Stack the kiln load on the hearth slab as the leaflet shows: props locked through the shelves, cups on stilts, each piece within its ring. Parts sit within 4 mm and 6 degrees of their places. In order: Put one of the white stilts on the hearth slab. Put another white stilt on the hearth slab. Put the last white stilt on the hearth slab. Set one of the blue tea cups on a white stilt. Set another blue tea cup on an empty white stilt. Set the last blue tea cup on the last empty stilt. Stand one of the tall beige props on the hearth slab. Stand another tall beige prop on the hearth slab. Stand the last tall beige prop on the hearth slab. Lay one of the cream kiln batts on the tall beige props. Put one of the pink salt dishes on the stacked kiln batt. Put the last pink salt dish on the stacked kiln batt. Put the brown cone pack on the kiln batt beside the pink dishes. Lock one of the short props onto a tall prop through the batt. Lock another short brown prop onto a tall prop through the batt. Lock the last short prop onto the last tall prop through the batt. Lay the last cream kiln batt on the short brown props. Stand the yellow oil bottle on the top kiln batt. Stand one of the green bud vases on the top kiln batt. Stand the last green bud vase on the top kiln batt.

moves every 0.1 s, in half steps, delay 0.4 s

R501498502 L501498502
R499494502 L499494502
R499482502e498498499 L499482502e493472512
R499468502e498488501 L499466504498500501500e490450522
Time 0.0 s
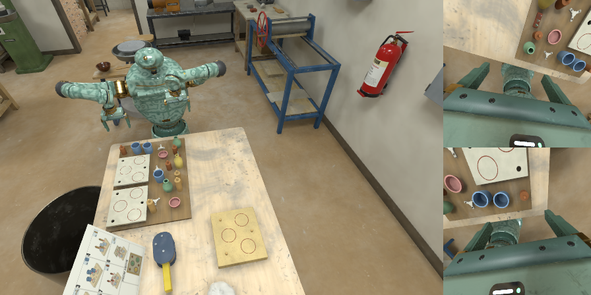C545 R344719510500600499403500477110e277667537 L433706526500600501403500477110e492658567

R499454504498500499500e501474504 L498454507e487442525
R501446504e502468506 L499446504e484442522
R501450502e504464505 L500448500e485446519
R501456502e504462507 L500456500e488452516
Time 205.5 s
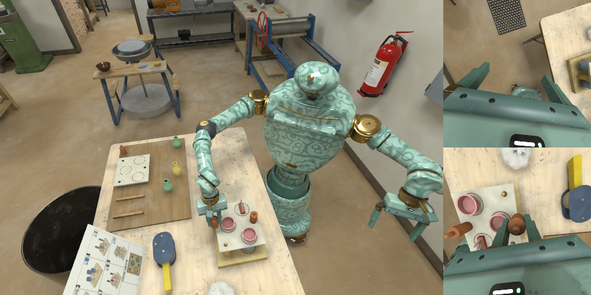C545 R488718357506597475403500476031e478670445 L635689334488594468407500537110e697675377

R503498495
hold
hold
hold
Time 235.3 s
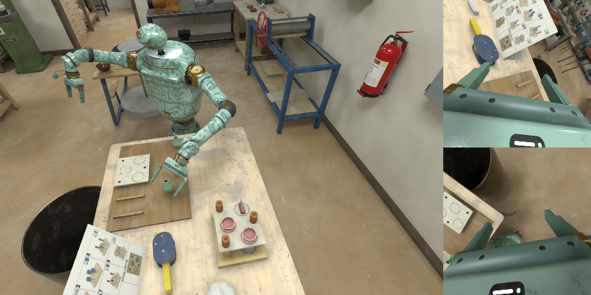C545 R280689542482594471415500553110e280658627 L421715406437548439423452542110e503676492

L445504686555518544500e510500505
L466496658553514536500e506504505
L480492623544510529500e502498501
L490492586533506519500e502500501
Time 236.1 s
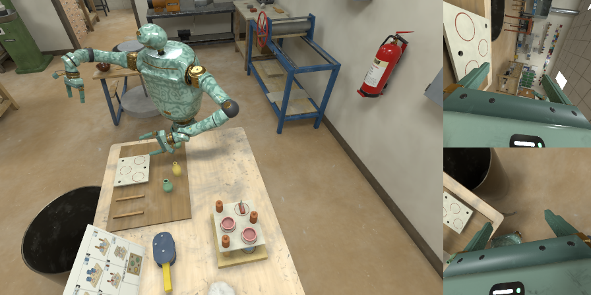C545 R280689542482594471415500553110e280658627 L391720474403518482481402503110e507677494

hold
L500528500501500502500
L498560501
L498584499
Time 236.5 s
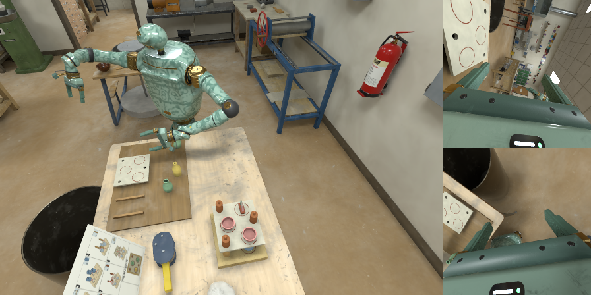C545 R280689542482594471415500553110e280658627 L390720479403516484484401498110e507677495

L499594498
L500582500e466534491
L501558502500500500500
L501530502
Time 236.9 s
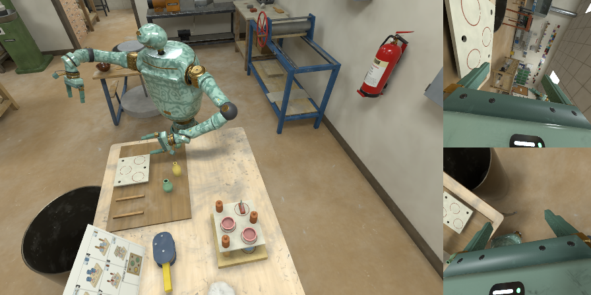C545 R280689542482594471415500553110e280658627 L390731479402515484485401497110e503682493

hold
hold
hold
L489518499
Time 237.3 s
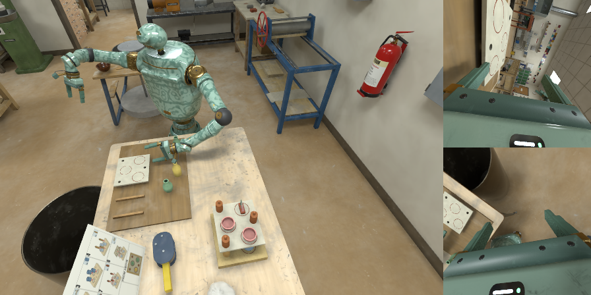C545 R280689542482594471415500553110e280658627 L390744479402515484485401497110e497688492

L479536500499500498500
L477536501
L481530499499498498500
L479518498
L474508497
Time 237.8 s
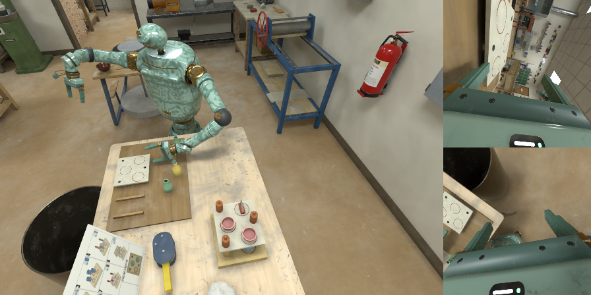C545 R280689542482594471415500553110e280658627 L388747479402515484485401497110e494691492

L472504496
L470504497
L469502495499500504500
L467502493499500511500
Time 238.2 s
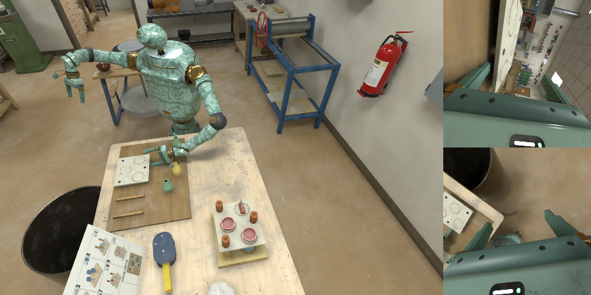C545 R280689542482594471415500553110e280658627 L384753479403516484484401498109e490694491

L467502495498500513500
L474502497498502513500
L483504499
L490504501
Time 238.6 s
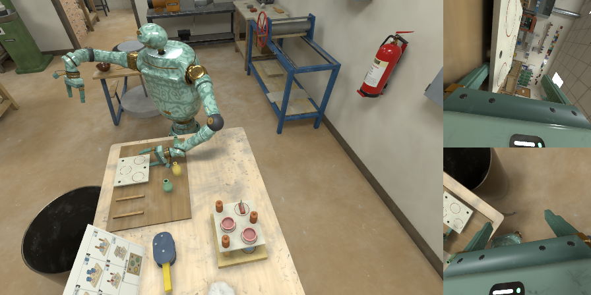C545 R280688542482594471415500553110e280658627 L378753477403515483485401498108e484697490

hold
hold
L492504500501500504475
L488504502501500504460
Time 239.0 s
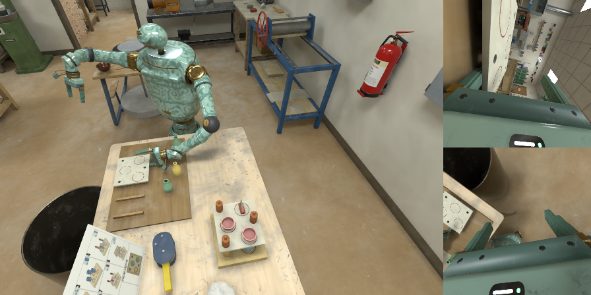C545 R280688542482594471415500553110e280658627 L374752476402509484491400499107e481699490

L485502500499500504460
L491496498499500504460
L496494499499500502462
L496496501
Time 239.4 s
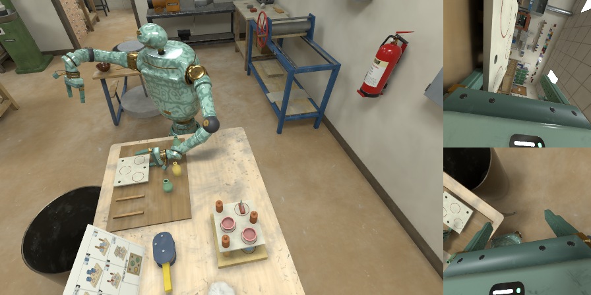C545 R280689542482594471416500553110e280658627 L373754477402509484491400499073e480700490

L496496501
hold
hold
L500498500501500502472
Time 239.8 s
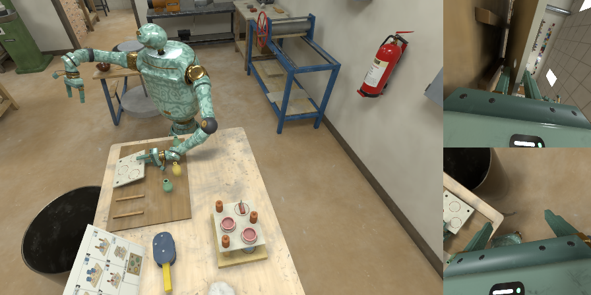C545 R280689542482594471416500553110e280658627 L371753476402508484492400500028e478700490

hold
hold
L502496501
hold
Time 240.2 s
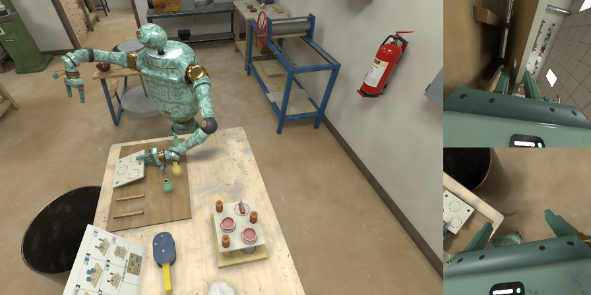C545 R280689542482594471415500553110e280658627 L371754476402508484492400499015e478700490

hold
hold
hold
hold
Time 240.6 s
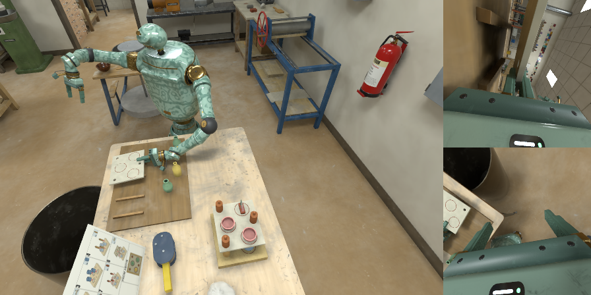C545 R280689542482594471415500553110e280658627 L371754476402509484491400498009e478700490

L501490502
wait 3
L501478502e503492495
L501460502498500507500e508486493
L501448502496500514500e511490497
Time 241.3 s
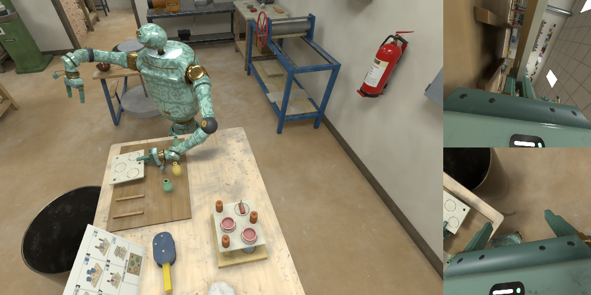C545 R280689542482594471415500553110e280658627 L371753476402509484491400498009e478700490

L503438503495500518500e513492500
L501434504496500514500e516486499
L501428502e522476496
L501416504e527466494
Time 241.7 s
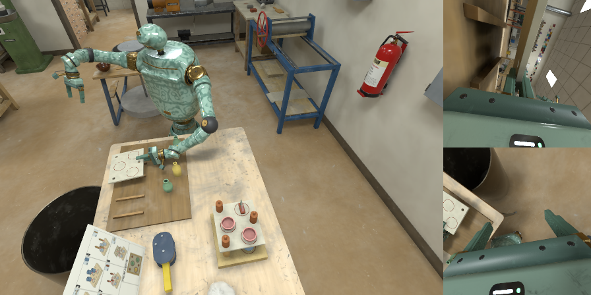C545 R280689542482594471415500553110e280658627 L371749476402508484492400498009e480698489

L502400501e530458495
L503390503e528456496
L502390506e526456496
L501392504e522456498
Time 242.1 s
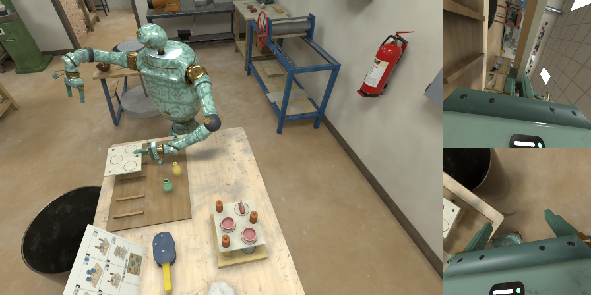C545 R280689542482594471415500553110e280658627 L371734476401502483498400499009e486691488

L501398504e518456499
L501416504e512464498
L501440504e504474499
L501468504
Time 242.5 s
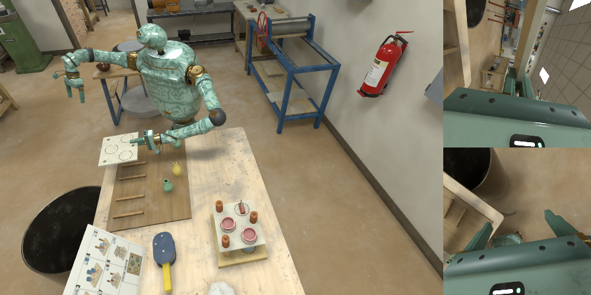C545 R280689542482594471415500553110e280658627 L371715477401502483498400499009e491683488

hold
L501496502
hold
hold
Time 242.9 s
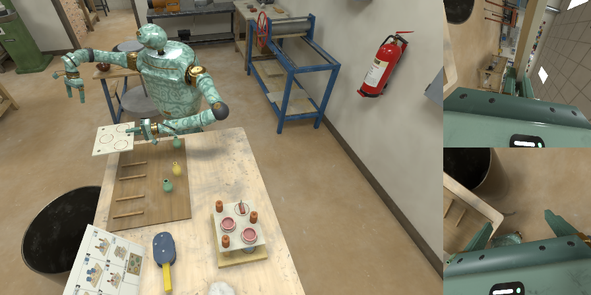C545 R280689542482594471415500553110e280658627 L371698477401501483499400500009e494674487

B497502500
B492504499
B486507497
B480511496
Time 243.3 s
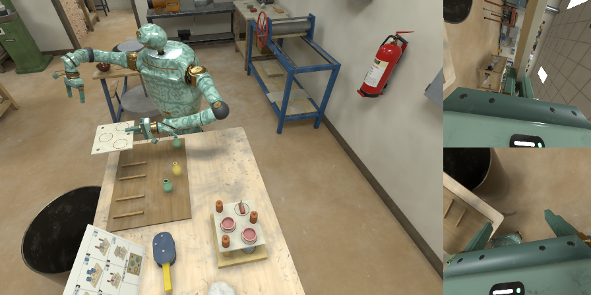C545 R280689542482594471415500553110e280658627 L371697477401501483499400500009e494673487

B474514496
L503494503497500505500 B468517496
B464520495
L501494504495500506500 B459522493
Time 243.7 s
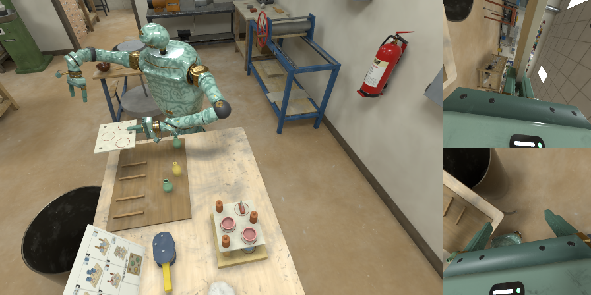C545 R285689547482594471416500554110e285658631 L376697481401501484499400500009e499673490

B455524492
B451527492
B449528492
B446529492
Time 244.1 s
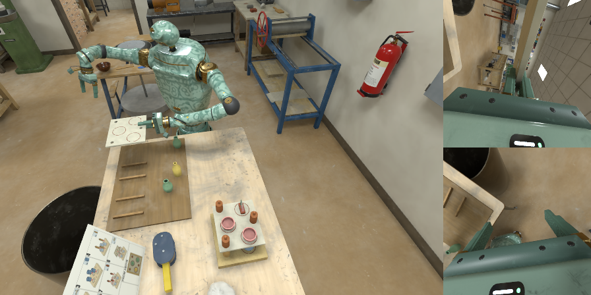C545 R297689557481594471417500555110e296658640 L387697490401500486500400500009e508673496

B444530492
B443531491
B442532490
B442532491
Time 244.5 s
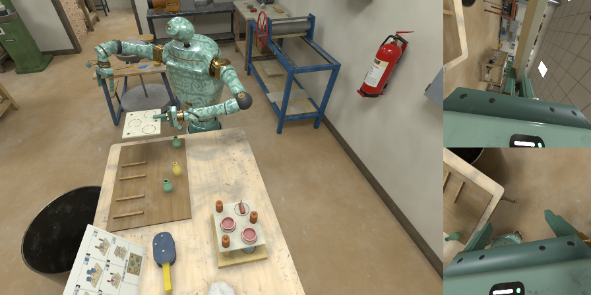C545 R319689576480594472418500557110e323658661 L407697506401499488501400501009e530674511

R502498501 B443531491
L501494502 B444531491
B446529492
B449528492
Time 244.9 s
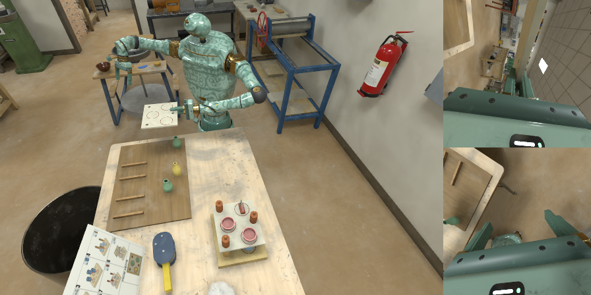C545 R339689593480594472420500559110e342658675 L426697521400499491501400501009e546674521

B451527492
B456524493
L498496501499500504500 B459522494
B464519494
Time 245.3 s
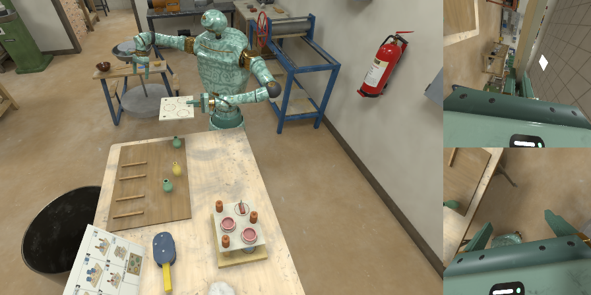C545 R365689612479594473421500562110e373658696 L449697538400499494501400501009e572674535

B469517495
B475514496
B480511497
B486507498
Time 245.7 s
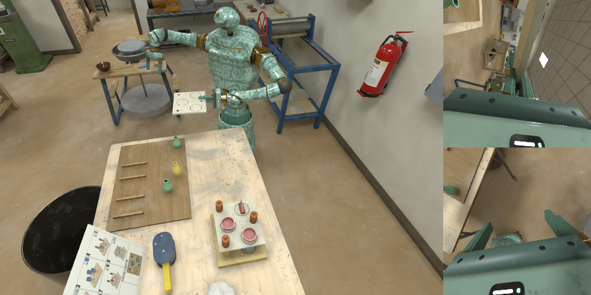C545 R380689623478594473422500563110e388658706 L463697547400499496501400501009e585674542

B492504499
hold
hold
hold
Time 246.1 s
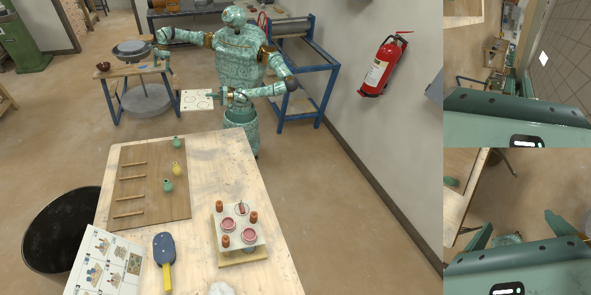C545 R391689631478594473423500564110e401658715 L473697554400499497501400500009e596674548

hold
hold
hold
L501496502
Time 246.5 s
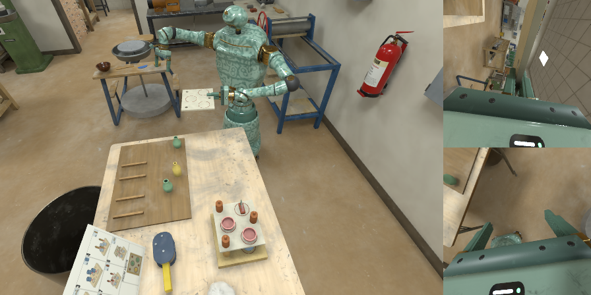C545 R391689631478594473423500564110e402658715 L473697554400499497501400500009e596674548

B500503500
B500509499
B501516498
B501523497
B502530496
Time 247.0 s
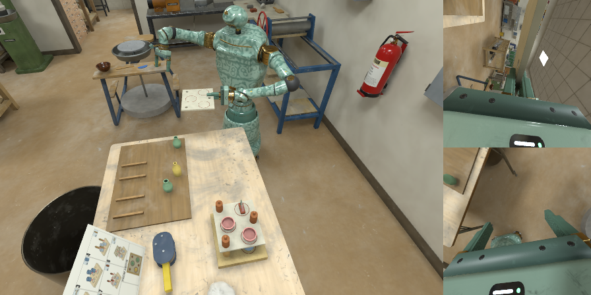C545 R391689631478594473423500564110e403658715 L473697554400499497501400500009e597674548

B502537495
B502543494
B503548494
B503553494
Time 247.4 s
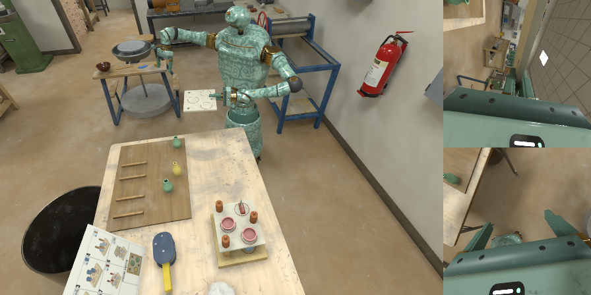C545 R398689627478594473424500565110e411658710 L479697549400499498501400500009e603674541

B503557493
B503560492
B504563492
B504565492
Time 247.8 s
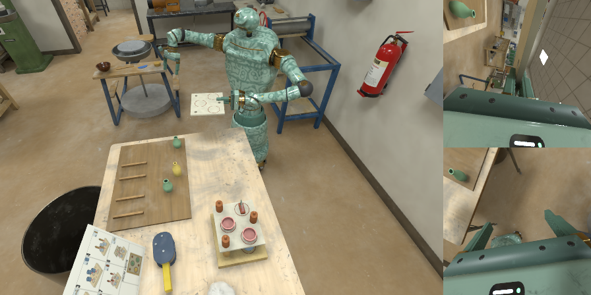C545 R412689617477594474425500566110e428658699 L492697538400499499501400500009e617674527

B504566492
B504567491
B504564491
B503563492
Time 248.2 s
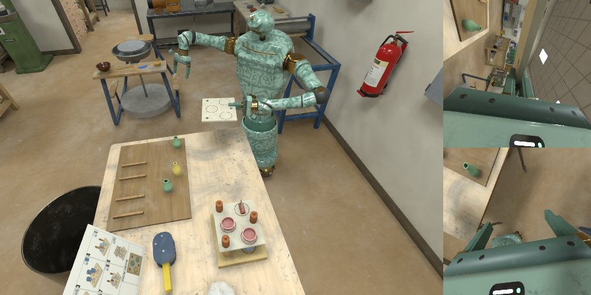C545 R432689603477594474426500568110e450658685 L510697523400499502501400500009e635674508

B503562493
B503559493
B503554493
B503549493
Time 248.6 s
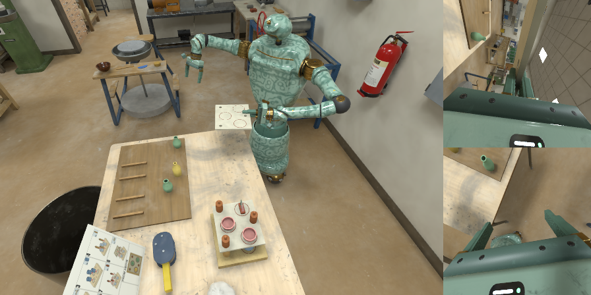C545 R453689588476594475428500570110e472658669 L529697505400499504501400500009e653674488

B503543494
B502538495
B502532496
B501525497
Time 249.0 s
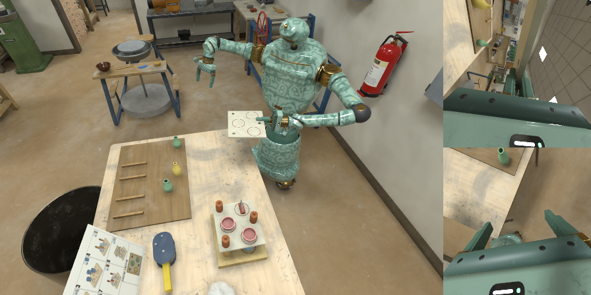C545 R469689576476594476430500571110e487658658 L543697491400499506501400500009e665674474

B501518498
B501511499
hold
hold
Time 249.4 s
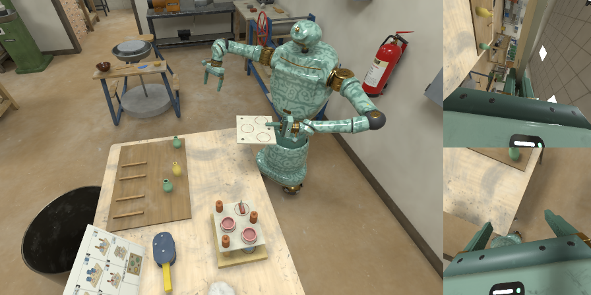C545 R482689565475594476431500572110e502658647 L554697480400499508501400500009e676674460

hold
hold
hold
L502496501
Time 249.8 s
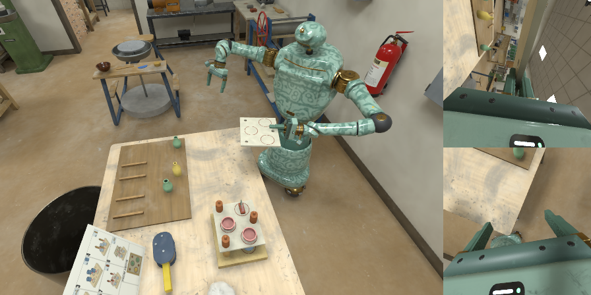C545 R484689563475594476431500572110e504658645 L557697477400499508501400500009e678674458

L501496502 B501501500
B503502500
B505502499
B507503499
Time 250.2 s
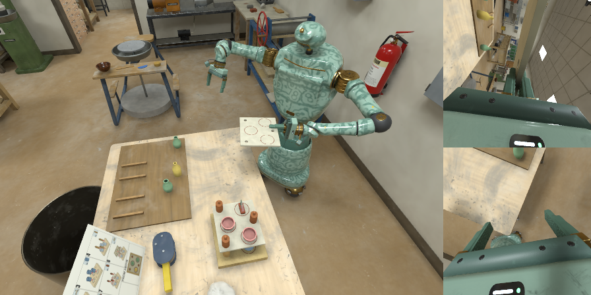C545 R484689563475594476431500572110e504658646 L557697477400499508501400500009e678674458

B508504500
B509505499
B512506499
B514507499
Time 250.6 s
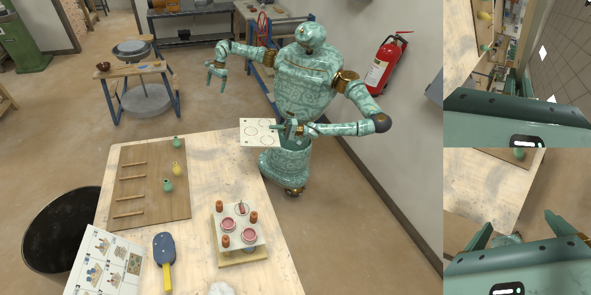C545 R484689562475594476431500573110e504658643 L556697476400499508501400500009e677674456

B515508499
B516508499
B518509499
B519510498
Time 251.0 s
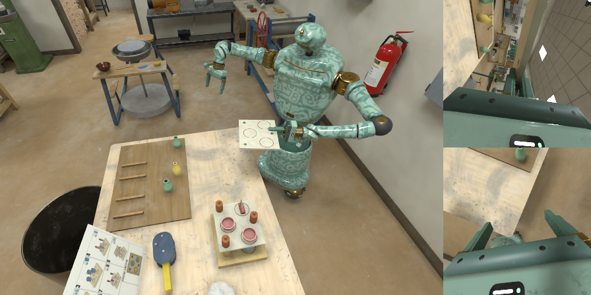C545 R483689558475594476431500573110e503658640 L555697472400499508501400500009e676674452

B520510498
B522511499
B523512498
B524512498
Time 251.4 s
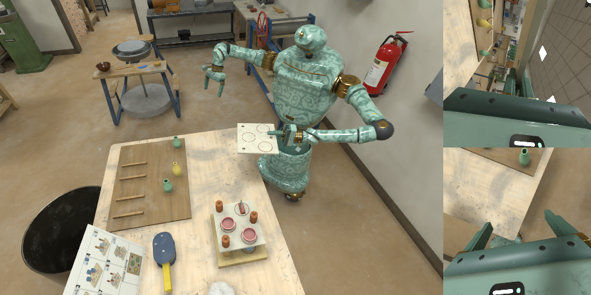C545 R480689550475594476432500573110e500658631 L552697463400499509501400500009e673674442

B525513498
B526513498
B527513498
B527514498
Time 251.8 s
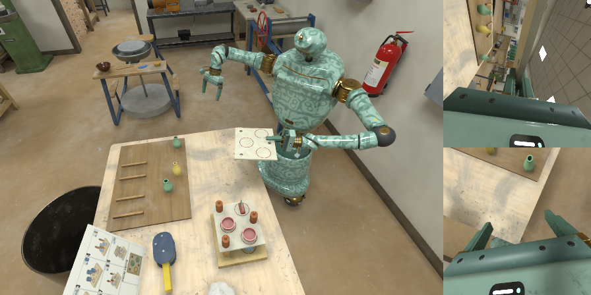C545 R477689540475594476432500573110e498658620 L548697453400499509501400500009e669674431

B528514498
B529514498
B528514498
B529515498
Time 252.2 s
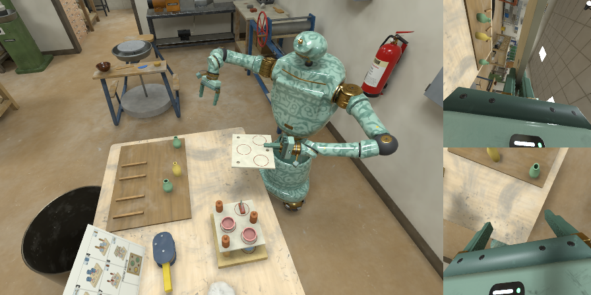C545 R473689528475594476432500574110e495658609 L544697441401499510501400500009e665674418

B529515498
B529515497
B529515497
B528514498
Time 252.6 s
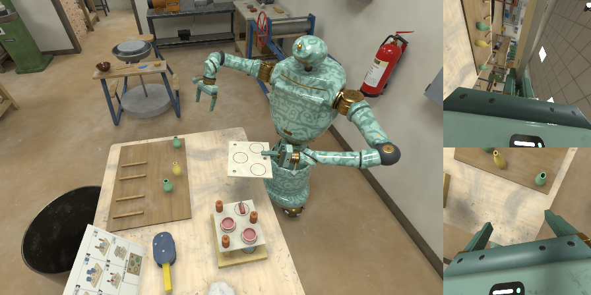C545 R469689516475594477433500574110e491658596 L540697428401499511501400500009e660674404

B527514498
B527514498
B527514498
B527513498
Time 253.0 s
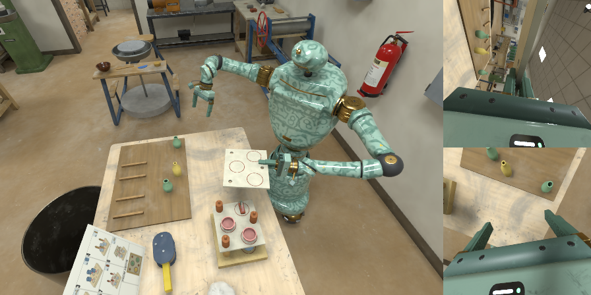C545 R466689505474594477433500575110e488658586 L535697417401499511501400500009e656674393

B525512498
B524512498
B523512498
B523512498
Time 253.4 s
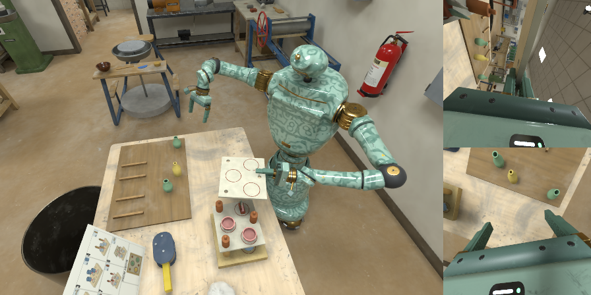C545 R461689491474594477434500575110e484658571 L531697403401499512501400500009e651674377

B521511499
B520510499
B519509498
B517508498
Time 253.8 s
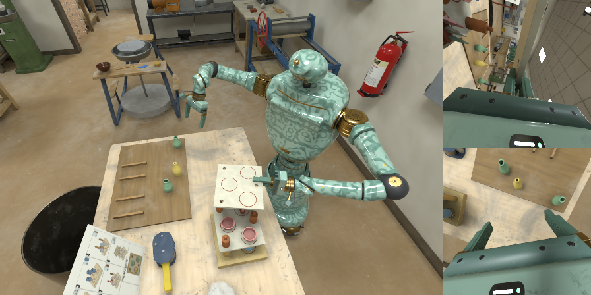C545 R458689481474594477434500575110e481658561 L526697392401499513501400500009e646674366

B515508499
B513507499
B512506499
B511506500
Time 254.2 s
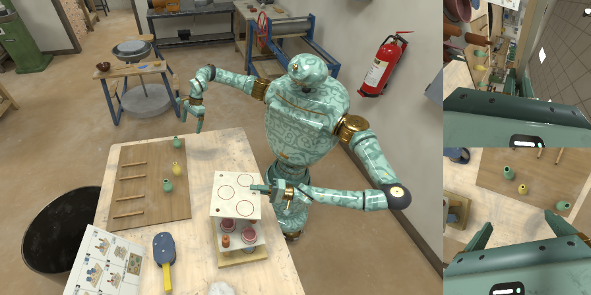C545 R455689473474594477435500576110e478658553 L523697383401499513501400500009e643674357

B509505500
B507503499
B505502499
B504502500
